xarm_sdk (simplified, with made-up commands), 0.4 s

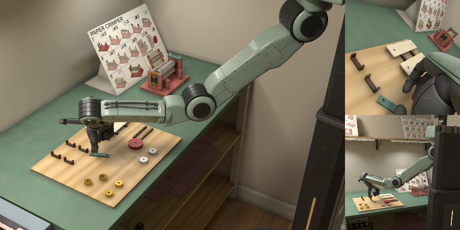R 588 394 55, 0 0 -100, 50 -86 0, 13, tips 23 33 129, 23 80 131, 8 52 90, -13 49 79. Base. Camera -440 1325 1099, 50 -67 -55, -79 -62 3
arm.set_servo_cartesian([587.8, 393.9, 54.8, -179.9, -0.1, 30.2])
arm.set_gripper_position(99)
arm.move_thumb(22.5, 33.5, 129.3)
arm.move_index(23.5, 79.6, 130.8)
arm.move_middle(8.3, 52.5, 89.7)
arm.move_ring(-13.3, 48.7, 79.3)
base.move(0.0, 0.0, 0.0)

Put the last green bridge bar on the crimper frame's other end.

arm.set_servo_cartesian([590.3, 395.1, 40.6, -179.9, -0.1, 30.2])
arm.set_gripper_position(98)
arm.move_thumb(22.6, 33.5, 129.3)
arm.move_index(23.5, 78.8, 130.7)
arm.move_middle(8.3, 52.5, 89.8)
arm.move_ring(-13.3, 48.7, 78.7)
